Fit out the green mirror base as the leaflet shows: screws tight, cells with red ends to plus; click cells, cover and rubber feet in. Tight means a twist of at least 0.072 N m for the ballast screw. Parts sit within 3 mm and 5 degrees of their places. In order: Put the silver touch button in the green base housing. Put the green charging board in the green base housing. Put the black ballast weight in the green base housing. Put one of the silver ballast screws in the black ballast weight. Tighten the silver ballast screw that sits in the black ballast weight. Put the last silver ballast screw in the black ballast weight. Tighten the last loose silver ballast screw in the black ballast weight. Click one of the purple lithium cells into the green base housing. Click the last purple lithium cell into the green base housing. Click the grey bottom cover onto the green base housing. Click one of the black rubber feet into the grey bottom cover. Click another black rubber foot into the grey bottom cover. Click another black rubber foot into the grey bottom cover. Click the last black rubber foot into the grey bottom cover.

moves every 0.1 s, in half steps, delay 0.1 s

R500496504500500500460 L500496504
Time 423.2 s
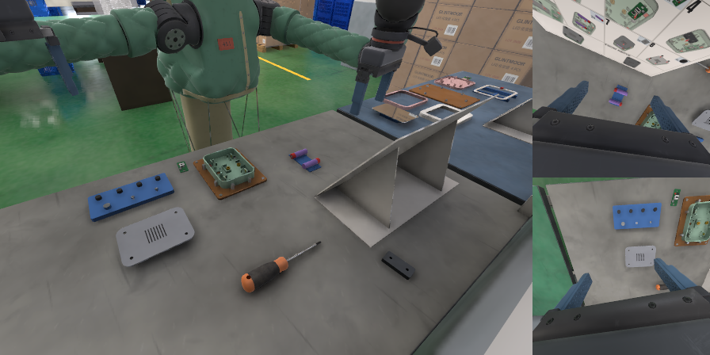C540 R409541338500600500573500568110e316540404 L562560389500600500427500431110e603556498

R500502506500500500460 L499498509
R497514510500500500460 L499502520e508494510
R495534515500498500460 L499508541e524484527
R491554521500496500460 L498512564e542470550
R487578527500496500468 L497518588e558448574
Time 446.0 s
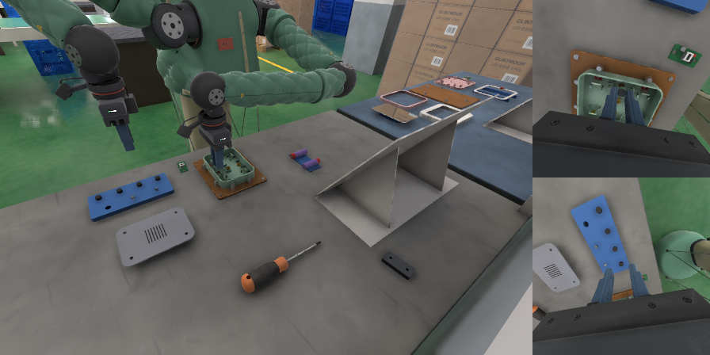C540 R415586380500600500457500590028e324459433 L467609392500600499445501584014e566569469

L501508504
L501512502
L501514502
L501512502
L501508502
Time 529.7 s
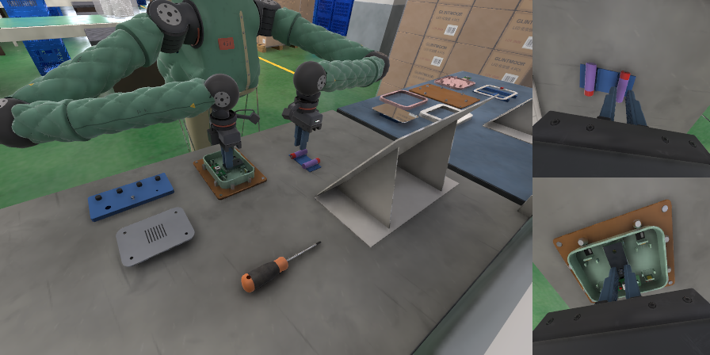C540 R473612395500600500556500417013e349572385 L530609418500600500445500584017e612569513

R499498503500394500500
R499496503500436500500
R499496503500476500500
hold
R501496502
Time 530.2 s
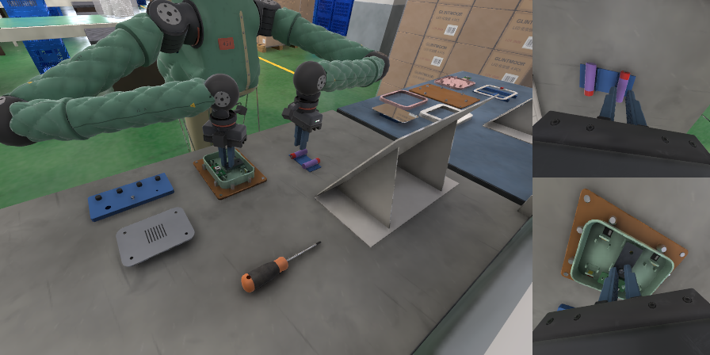C540 R473612395500600500596500472013e349571385 L530609418500600500445500584017e612569513

hold
hold
R501496504500500500488
hold
R499498503
hold
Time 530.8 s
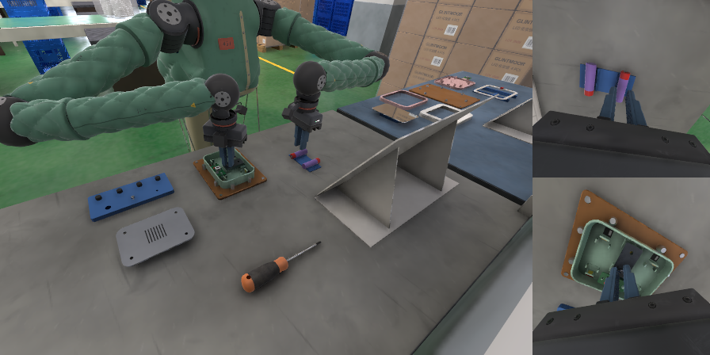C540 R473611396500600500596500472008e349571384 L530609418500600500445500584017e612569513

hold
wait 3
R501498502500532500500
R501498502500564500500e506504498
R501498502497578499500
R501498502497580499500
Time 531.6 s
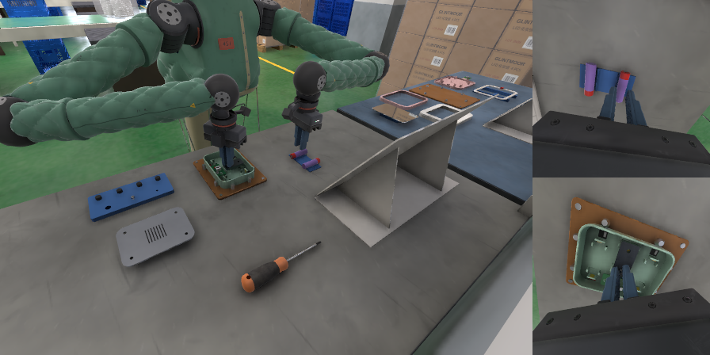C540 R473611395500600500591500458007e349571384 L530609418500600500445500584017e612569513

R501498502500578500500
R501496502500574500500
R503496501499546498500
R503498501
hold
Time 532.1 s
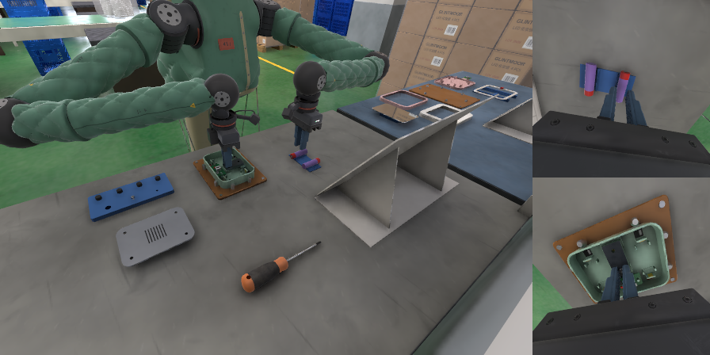C540 R473611396500600500542500409007e349573385 L530609418500600500445500584017e612569513

hold
R503498501500500500514
R503498501499500498505
hold
hold
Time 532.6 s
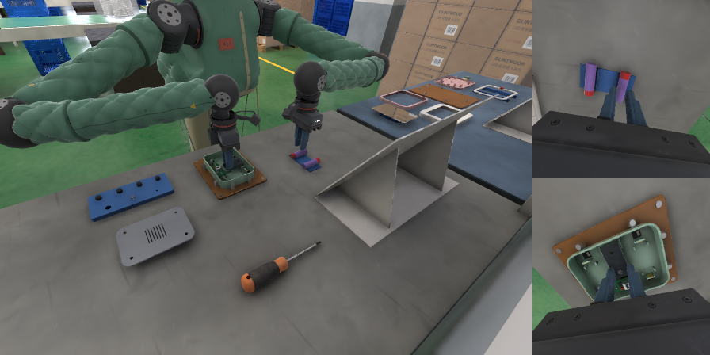C540 R474612395500600500540500409020e349573385 L530609418500600500445500584017e612569513

hold
hold
hold
hold
R499486503
R499476503
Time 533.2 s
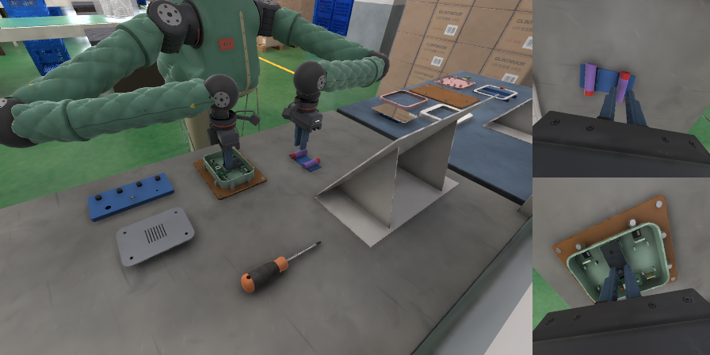C540 R473612395501600500541500409013e349572385 L530609418500600500445500584017e612569513

R496460501498496501500
R488450496498488501500
R457460479500464500500
R425478459501438502500
R406488448501422502500
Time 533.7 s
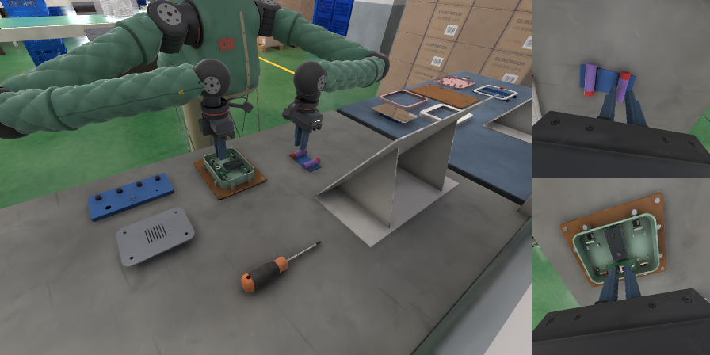C540 R467603392500600500557500418013e345567386 L530609418500600500445500584017e612569513

R401494447500418500500
R401498447500416500500
R406496449500418500500
R408496449500420500500
R406496448498418501500
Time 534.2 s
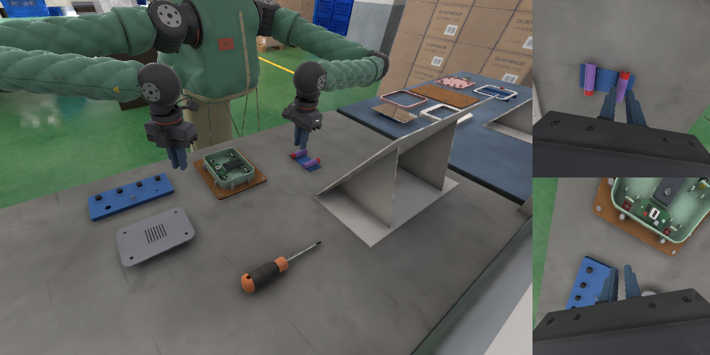C540 R441602377500600500598500480013e320539400 L530609418500600500445500584017e612569514

R406496449498420501500
R406496449500420500500e467438548
R420508457500432500500e477460535
R442524469498448501500
R465530482498468501500
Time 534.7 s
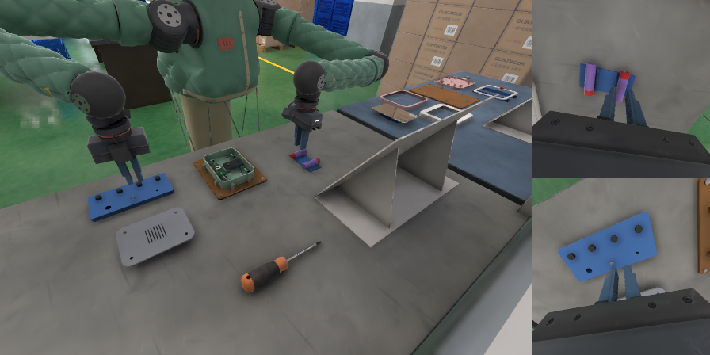C540 R418604364501600500589500546013e307516416 L530609418500600500445500584017e612569514

R486526493
R498514501
R501504504
hold
hold
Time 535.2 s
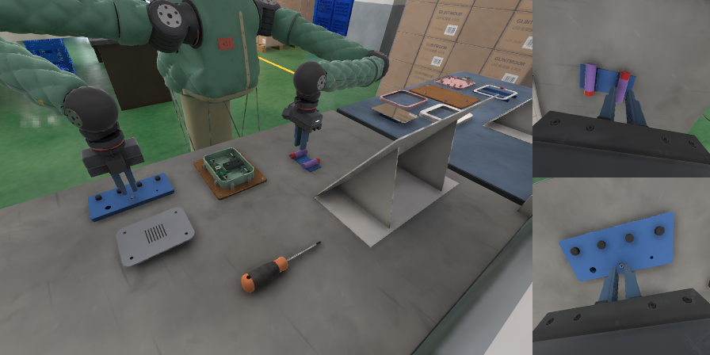C540 R415609362500600499584500554013e307515417 L530609418500600500445500584017e612569514

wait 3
R501496502
hold
hold
R499502503500498500512
R499510503
R499516503
R499518503
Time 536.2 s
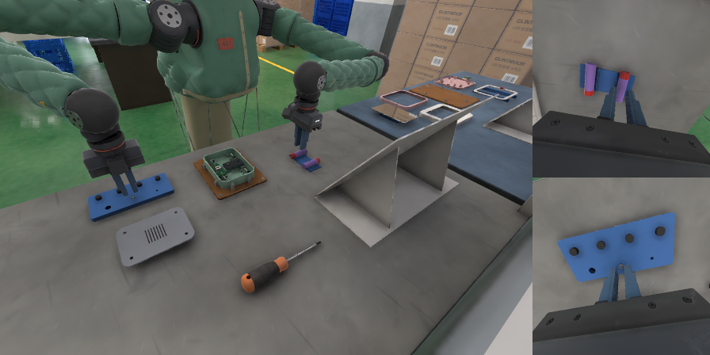C540 R415610362500600500583500555014e307515417 L530609418500600500445500584017e612569514

R501516502
R501510502
R501504504
hold
hold
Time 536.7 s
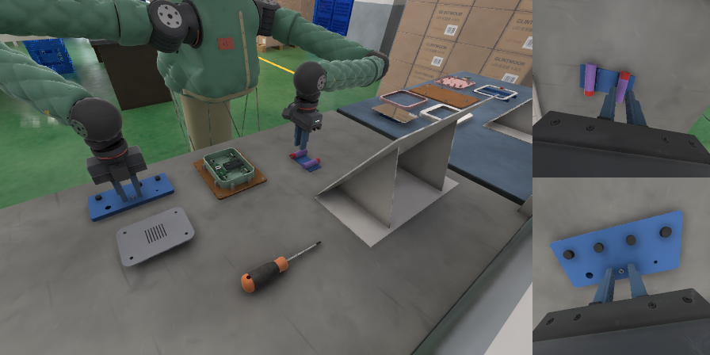C540 R415615362500600500583500555025e308516415 L530609418500600500445500584017e612569514

R499496503
hold
hold
R499496503500500500476
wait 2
R501496502
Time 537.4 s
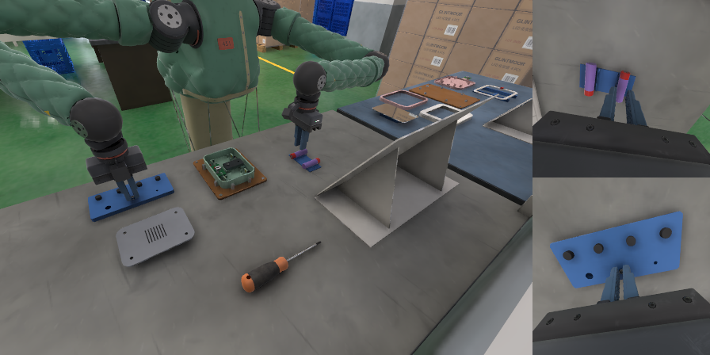C540 R415615362500600500583500555008e308516416 L530609418500600500445500584017e612569514

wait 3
R499488503
R499476503
R501462502
R501448504500498500500
R510434509501492502500
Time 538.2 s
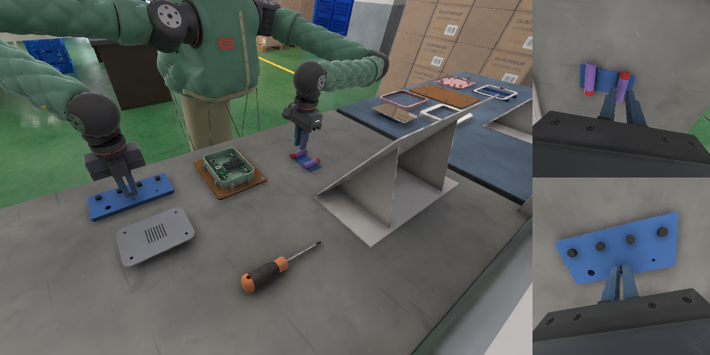C540 R415611362500600500583500555008e307515417 L530609418500600500445500584017e612569514

R524432516501478502500
R552452533500452500500
R578478548500430500500
R591494554500418500500
R593498555500418500500
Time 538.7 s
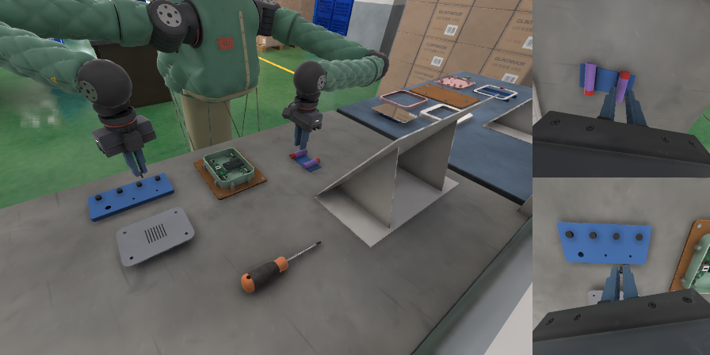C540 R425598369500600500561500580008e309520413 L530609418500600500445500584017e612569514

R594498557500416500500
R592498558500416500500
R592498558500414500500
R590498557500418500500
R591496554500418500500e599602441
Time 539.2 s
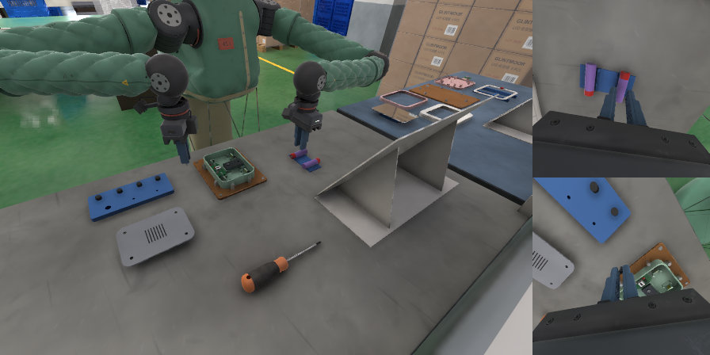C540 R450598383500600500486500599008e325546396 L530609418500600500445500584017e612569514

R592496556500416500500
R592498556500418500500
R589502555500422500500
R568518541500440500500
R544534530500458500500
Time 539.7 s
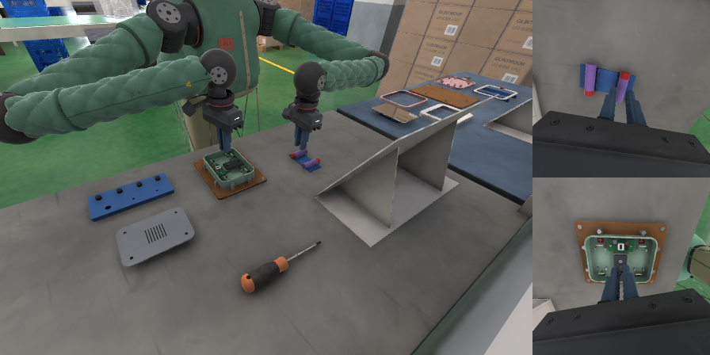C540 R475598397500600500422500562008e353570382 L530609418500600500445500584017e612569514

R519534516499478498500
R506526509
hold
R501502502
hold
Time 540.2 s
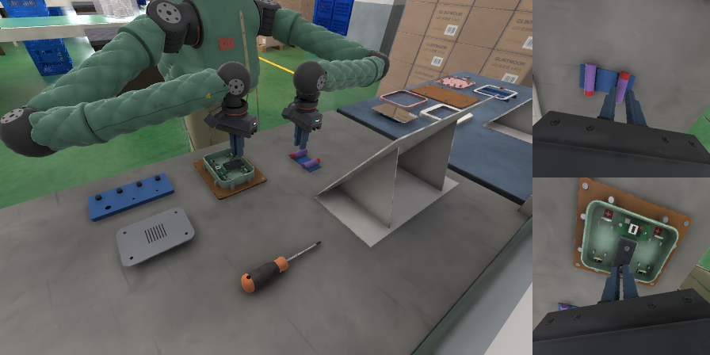C540 R481606401500600500411500545008e359577381 L530609418500600500445500584017e612569513

hold
R499502503
R499506503
R500508504
R501508504
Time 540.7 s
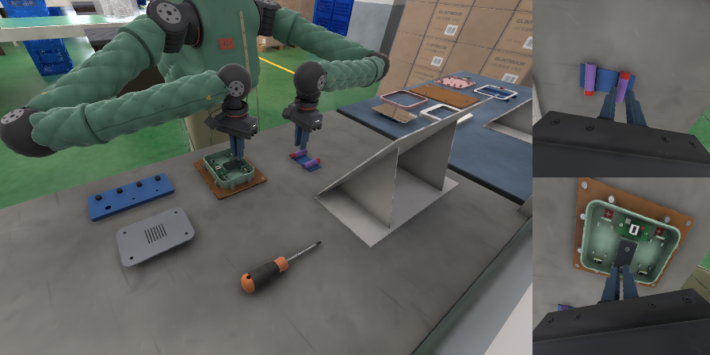C540 R481607400500600500411500545008e359577381 L530609418500600500445500584017e612569513

R501508502
R501508502
R499508503
R499506503
hold
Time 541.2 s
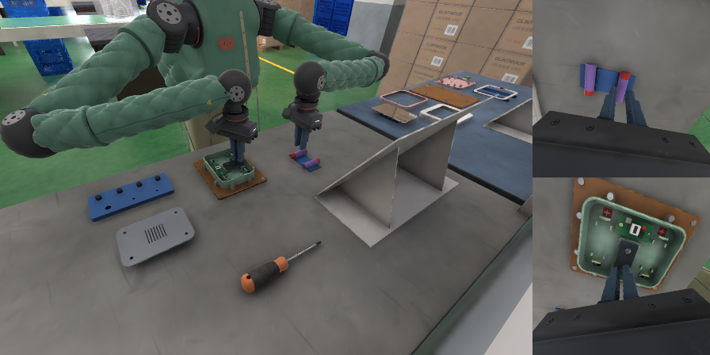C540 R481610400500600500411500545008e359578382 L530609418500600500445500584017e612569513

hold
R501500502500512500500
R501500502500532500500
R501500502500564500500
R501500502500592500500
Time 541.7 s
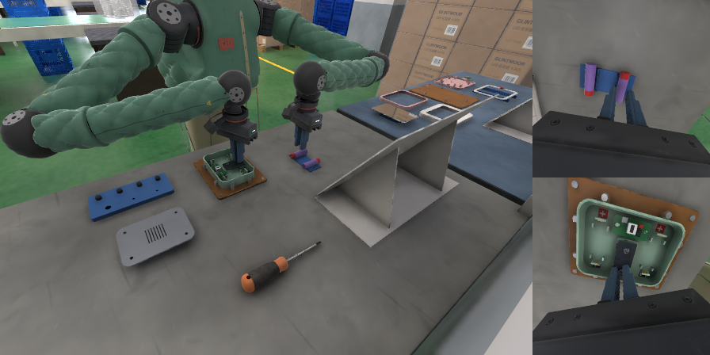C540 R481611400500600500416500554008e359578382 L530609418500600500445500584017e612569513

R499500503500606500500
R499500503500610500500
R499500503500610500500
R501500502500608500500
R501498502500608500500
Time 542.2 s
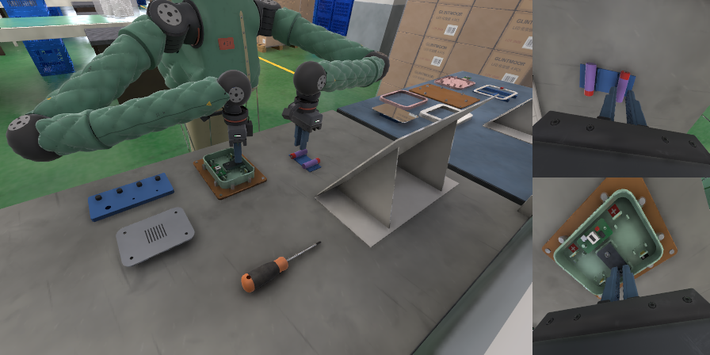C540 R481611400500600500494500600008e359582383 L530609418500600500445500584017e612569513

R501498502500612500500e508516503
R501498504500612500500
R501498504500610500500
R499498503500610500500
R499498503500610500500
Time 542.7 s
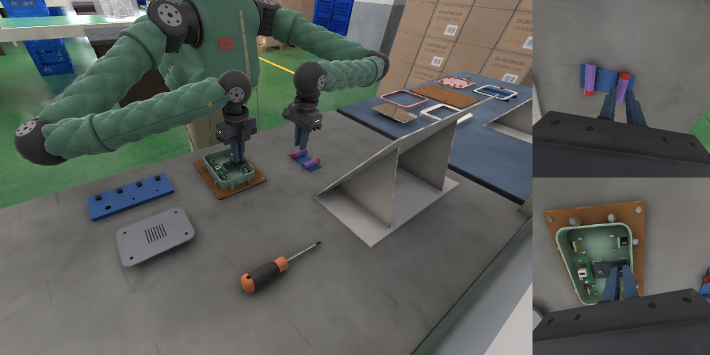C540 R481611401500600500582500558008e360586384 L530609418500600500445500584017e612569513

R501498502500606500500
R501498502500608500500
R501498502500606500500
R501498502498610501500
R501498502498606501500
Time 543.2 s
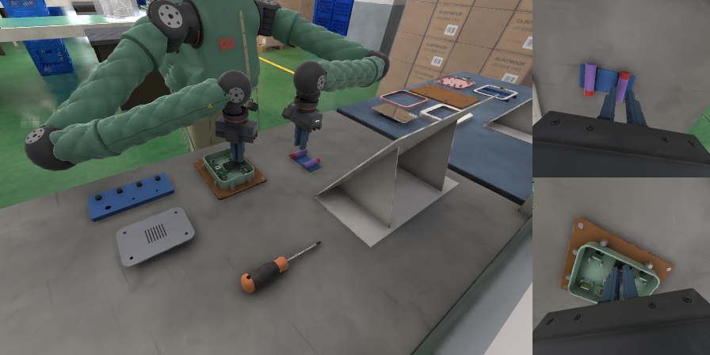C540 R481611401500600500592500461008e362592386 L530609418500600500445500584017e612569513

R501498502500602500500
R501498502499566498500
hold
hold
hold
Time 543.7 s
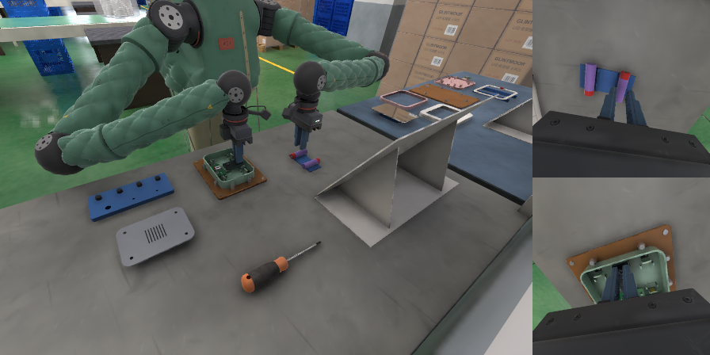C540 R481611401500600500547500412008e363597388 L530609418500600500445500584017e612569513

R501498502500500500514
R501498502500500500505
hold
hold
R500496504498482501500e497472486
R500490504498452501500e485424469
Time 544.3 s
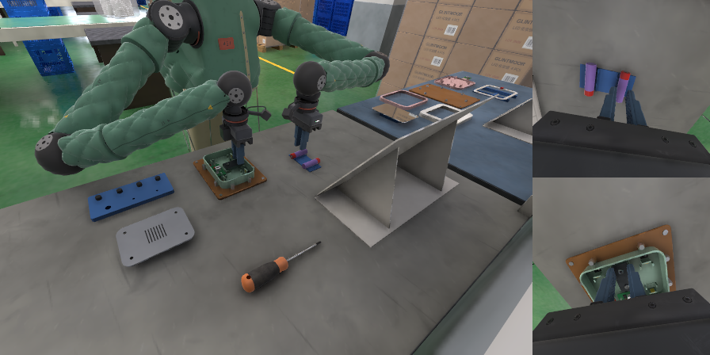C540 R481611401500600500548500412022e363597388 L530609418500600500445500584017e612569513

R499488503500430500500e484426472
R499488503502420499500e495462487
R499492503502412499500
R501494502500408500500
R501498502500404500500
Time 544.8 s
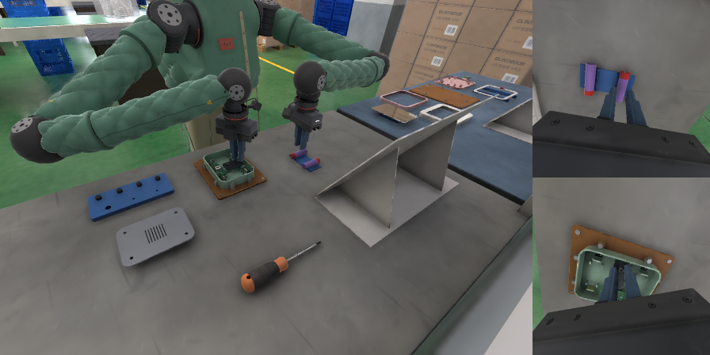C540 R481609401500600500593500464013e360583383 L530609418500600500445500584017e612569513

R501496502500398500500
R499496503500400500500
R499496503500400500500
R499498503500398500500
R501496502500400500500
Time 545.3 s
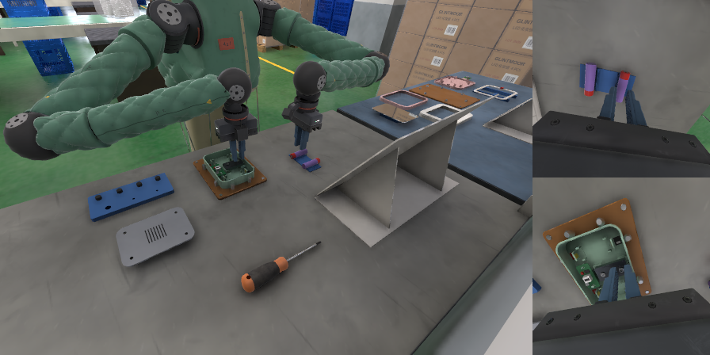C540 R481609400500600500584500554013e359580382 L530609418500600500445500584017e612569513

R501496504500398500500
R500498504500398500500
R499498503500400500500
R501496502500398500500
R501496502500396500500
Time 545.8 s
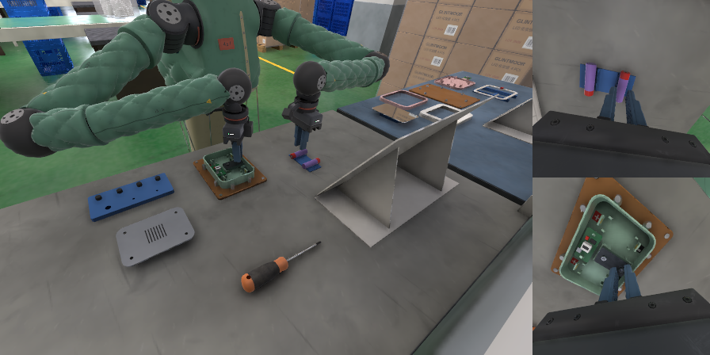C540 R481609400500600500506500600013e359577382 L530609418500600500445500584017e612569513

R499500503500392500500e503490497
R499502503500388500500
R501502502499388498500
R501502502499410498500
R499500503498454501500
